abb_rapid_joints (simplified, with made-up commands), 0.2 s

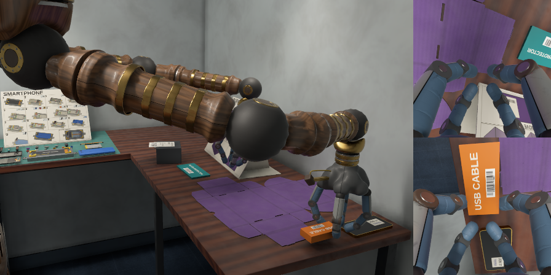R joints 52 75 -92 72 77 -84 -11, 782 -447 48, -1 1 -100, 85 53 -1, 45, tips 0 -42 179, 42 4 178, 0 23 174, -23 0 174. L joints 13 80 -92 64 82 -96 19, 776 52 93, -13 17 -98, -83 53 20, 30, tips 0 25 179, 24 0 179, 0 -24 179, -24 0 178. Torso joints 346. Base. Camera -21 -1053 538, 51 82 -25, 85 -52 1
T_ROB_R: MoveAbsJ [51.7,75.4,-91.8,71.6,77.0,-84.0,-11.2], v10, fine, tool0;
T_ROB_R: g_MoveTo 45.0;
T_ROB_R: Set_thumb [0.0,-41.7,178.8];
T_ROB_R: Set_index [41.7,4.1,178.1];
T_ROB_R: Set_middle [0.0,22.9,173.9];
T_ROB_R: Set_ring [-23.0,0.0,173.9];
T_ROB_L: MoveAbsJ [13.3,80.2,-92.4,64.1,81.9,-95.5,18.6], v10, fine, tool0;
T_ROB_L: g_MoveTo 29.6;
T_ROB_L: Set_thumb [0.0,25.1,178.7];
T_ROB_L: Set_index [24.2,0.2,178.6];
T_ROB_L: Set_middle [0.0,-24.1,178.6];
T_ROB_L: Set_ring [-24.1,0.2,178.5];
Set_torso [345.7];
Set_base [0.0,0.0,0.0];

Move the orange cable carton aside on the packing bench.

T_ROB_R: MoveAbsJ [51.4,75.5,-91.6,70.8,76.8,-83.5,-13.2], v40, fine, tool0;
T_ROB_R: g_MoveTo 29.6;
T_ROB_R: Set_thumb [0.0,-33.6,176.2];
T_ROB_R: Set_index [32.1,-6.0,174.9];
T_ROB_R: Set_middle [0.0,22.8,173.7];
T_ROB_R: Set_ring [-22.9,0.0,173.7];
T_ROB_L: MoveAbsJ [13.3,80.2,-92.4,64.2,81.9,-95.6,18.7], v10, fine, tool0;
T_ROB_L: g_MoveTo 30.0;
T_ROB_L: Set_index [24.4,0.3,178.7];
T_ROB_L: Set_middle [0.0,-24.4,178.7];
T_ROB_L: Set_ring [-24.4,0.2,178.7];
Set_base [0.1,0.0,0.0];
